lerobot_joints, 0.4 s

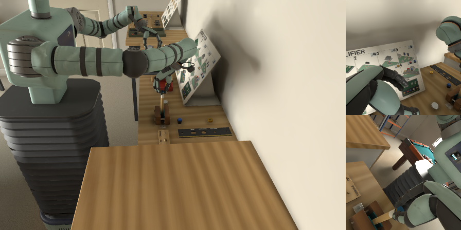R joints 91 21 -78 56 -124 146 -15, 468 -45 150, 0 0 -100, -97 -23 0, 5, tips 13 31 104, 20 48 105, 6 48 105. L joints 18 64 4 131 97 -78 81, 425 226 243, 0 -64 -77, -100 0 0, 44, tips 12 -11 105, 20 -68 106, 5 -68 106. Torso joints 267. Base. Camera 429 -927 673, 8 80 -59, 100 -7 3
{"right_j1.pos": 91.4, "right_j2.pos": 20.7, "right_j3.pos": -78.3, "right_j4.pos": 56.2, "right_j5.pos": -123.7, "right_j6.pos": 145.8, "right_j7.pos": -15.1, "right_grip.pos": 6, "right_thumb_x.pos": 13.4, "right_thumb_y.pos": 30.7, "right_thumb_z.pos": 104.4, "right_index_x.pos": 19.7, "right_index_y.pos": 47.8, "right_index_z.pos": 105.4, "right_middle_x.pos": 5.5, "right_middle_y.pos": 48.3, "right_middle_z.pos": 105.0, "left_j1.pos": 17.5, "left_j2.pos": 64.0, "left_j3.pos": 4.0, "left_j4.pos": 130.7, "left_j5.pos": 97.4, "left_j6.pos": -77.8, "left_j7.pos": 80.8, "left_grip.pos": 55, "left_thumb_x.pos": 12.2, "left_thumb_y.pos": -10.8, "left_thumb_z.pos": 104.6, "left_index_x.pos": 19.9, "left_index_y.pos": -67.5, "left_index_z.pos": 105.7, "left_middle_x.pos": 5.0, "left_middle_y.pos": -67.6, "left_middle_z.pos": 105.6, "t1.pos": 267.0, "forward.pos": 0.0, "left.pos": 0.0, "turn_left.pos": 0.0}

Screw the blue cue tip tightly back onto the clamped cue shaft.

{"right_j1.pos": 70.1, "right_j2.pos": 25.8, "right_j3.pos": -44.1, "right_j4.pos": 71.2, "right_j5.pos": -128.8, "right_j6.pos": 131.2, "right_j7.pos": 45.5, "right_grip.pos": 0, "right_thumb_x.pos": 14.7, "right_thumb_y.pos": 45.5, "right_thumb_z.pos": 98.6, "right_index_x.pos": 18.9, "right_index_y.pos": 40.9, "right_index_z.pos": 102.9, "right_middle_x.pos": 5.4, "right_middle_y.pos": 41.2, "right_middle_z.pos": 102.2, "left_j1.pos": 17.3, "left_j2.pos": 64.0, "left_j3.pos": 4.1, "left_j4.pos": 130.7, "left_j5.pos": 97.4, "left_j6.pos": -77.7, "left_j7.pos": 80.6, "left_grip.pos": 55, "left_thumb_x.pos": 12.3, "left_thumb_y.pos": -11.2, "left_thumb_z.pos": 104.7, "left_index_x.pos": 20.0, "left_index_y.pos": -66.9, "left_index_z.pos": 105.8, "left_middle_x.pos": 5.0, "left_middle_y.pos": -66.8, "left_middle_z.pos": 105.7, "t1.pos": 267.4, "forward.pos": 0.2, "left.pos": 0.0, "turn_left.pos": 0.0}
